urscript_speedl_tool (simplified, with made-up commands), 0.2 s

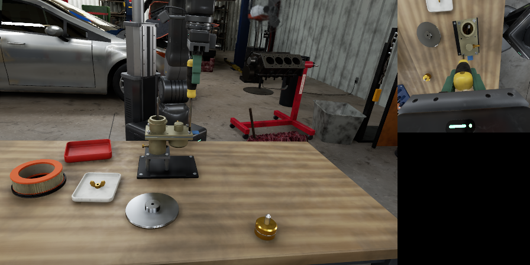R 0 148 729, 0 100 0, -9 0 100, 31. Base. Camera 439, 3 39 92, 100 -7 0

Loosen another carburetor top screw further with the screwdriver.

speedl(in_tool([0.003, 0.015, 0.000, 0.01, 0.01, -2.10]), a=5)
rq_move(204)
set_base([0.000, 0.000, 0.00])
